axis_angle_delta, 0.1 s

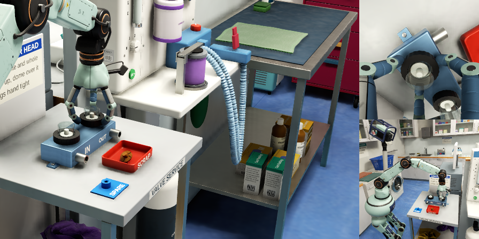R 611 -28 965, 1 0 -100, -95 -30 -1, 60, tips 0 -37 146, 34 20 146, -33 19 146. Camera -712 -575 1603, 89 21 -41, 26 -97 6

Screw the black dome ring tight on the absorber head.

position: 0.0 0.0 0.0; rotation: 0.00 0.00 1.00 6.0; gripper: 6.6; thumb: 0.0 -0.4 0.0; index: 0.3 0.2 0.0; middle: -0.4 0.2 0.0
